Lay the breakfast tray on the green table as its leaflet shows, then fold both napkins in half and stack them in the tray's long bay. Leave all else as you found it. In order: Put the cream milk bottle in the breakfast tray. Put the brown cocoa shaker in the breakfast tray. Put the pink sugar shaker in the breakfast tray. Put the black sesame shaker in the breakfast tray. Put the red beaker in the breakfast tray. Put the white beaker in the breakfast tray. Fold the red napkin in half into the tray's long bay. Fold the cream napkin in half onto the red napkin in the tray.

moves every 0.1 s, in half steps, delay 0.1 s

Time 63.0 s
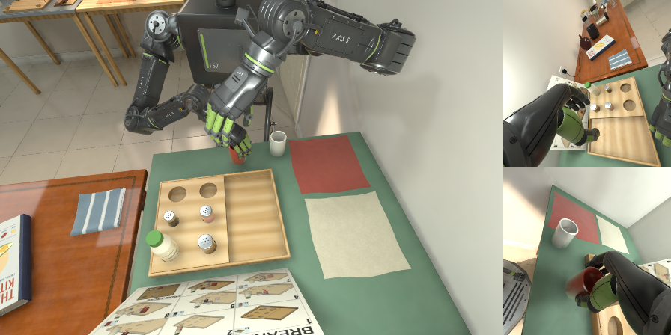C554 R482651380500600500594500465050t516517624i522581625m504582625r488575621l472577609e396640405 L488588340500600501584500554052t515487624i521420626m504420625r488419622l473418609e573568378

R448452426502492499500
R444464422502490499500
R443474417500490500500
R444488419497492500500
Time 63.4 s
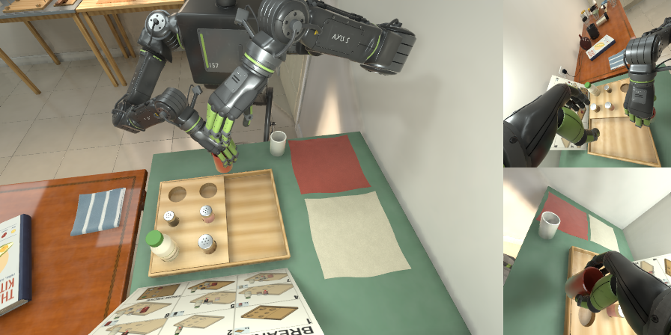C554 R471642363500600501596500471050t516517624i522581625m504582625r488575621l472577609e391632400 L488588340500600501584500554052t515487624i521420626m504420625r488419622l473418609e573568378

R447504422499492498500
R457520440500494500500
R474532464498494501500
R490530485
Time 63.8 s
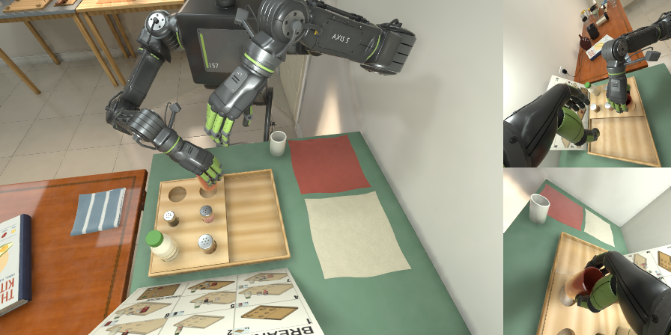C554 R461645348500600501597500476050t516517624i522581625m504582625r488575621l472577609e388627398 L488588340500600501584500554052t515487624i521420626m504420625r488419622l473418609e574568378

hold
R498500501
hold
hold
R498500504
